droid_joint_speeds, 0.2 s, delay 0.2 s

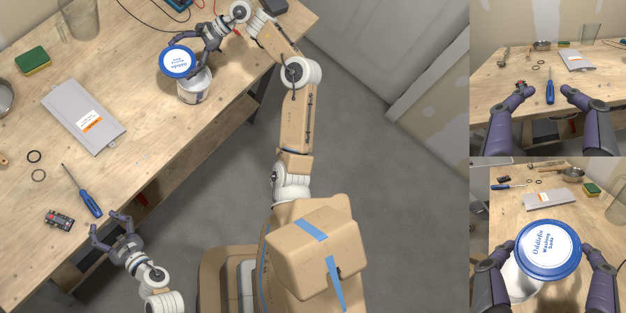R joints 22 124 -58 61 34 71 -147, 339 -676 1039, 72 32 -61, 39 -92 -1, 111, tips 0 -63 147, 0 65 148. L joints 114 -2 -104 77 -17 -15 -150, 555 -181 1015, 57 -76 -31, -80 -60 0, 41, tips 0 29 146, 0 -29 147. Torso joints 340. Camera 386 130 2311, -14 -35 -93, -99 6 13

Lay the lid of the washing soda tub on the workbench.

[-1.16, -0.31, 1.07, -0.75, -0.36, -0.05, -0.03, 0.24, 0.000, 0.000, 0.000, 0.000, 0.000, 0.000, 0.00, 0.00, 0.00, 0.01, 0.00, -0.01, 0.00, 0.67, 0.000, 0.000, 0.000, 0.000, 0.000, 0.000, 0.000]
